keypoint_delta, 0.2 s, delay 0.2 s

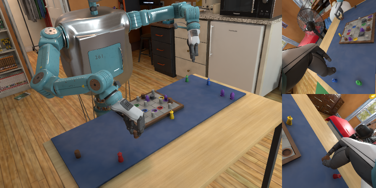R -71 494 627, 1 100 0, 86 -1 -52, 6, tips 15 31 124, 16 60 125, 6 44 69. L 221 393 1056, 0 100 0, 1 0 100, 14, tips 15 -26 124, 16 -68 126, 6 -43 74. Base. Camera 1341, -5 48 88, 99 11 0

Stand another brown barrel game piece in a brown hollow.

R513482587505500497495501503t501506499i501495499m500500498 L500500500500500505500500496t500500500i500500500m500500499
